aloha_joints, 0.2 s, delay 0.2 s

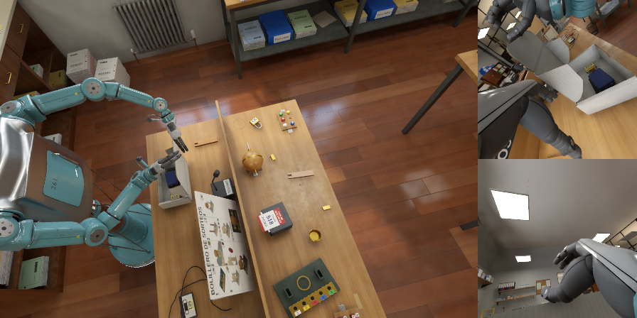R joints 29 1 -49 71 -106 -53 158, 589 -3 332, 92 39 -1, 24 -55 80, 52, tips 16 14 124, 22 81 125, 4 81 125. L joints 84 22 -130 45 -10 42 87, 575 173 145, 6 -6 -100, -29 95 -7, 96, tips 15 12 123, 21 -105 124, 4 -107 125. Torso joints 490. Base. Camera 815 -608 1311, 3 46 -89, 97 -24 -10
[1.471, 0.387, -2.261, 0.791, -0.170, 0.733, 1.519, 1.00, 0.015, 0.012, 0.123, 0.021, -0.105, 0.124, 0.004, -0.107, 0.125, 0.510, 0.017, -0.860, 1.235, -1.853, -0.928, 2.765, 0.54, 0.016, 0.014, 0.124, 0.022, 0.081, 0.125, 0.004, 0.081, 0.125, 0.490, 0.000, 0.000, 0.000]

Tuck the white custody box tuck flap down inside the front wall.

[1.476, 0.360, -2.266, 0.802, -0.172, 0.707, 1.544, 1.00, 0.015, 0.012, 0.123, 0.021, -0.105, 0.124, 0.004, -0.107, 0.125, 0.463, 0.070, -0.945, 1.313, -1.840, -1.009, 2.699, 0.56, 0.014, 0.011, 0.124, 0.022, 0.081, 0.125, 0.004, 0.080, 0.125, 0.489, 0.000, 0.000, 0.000]
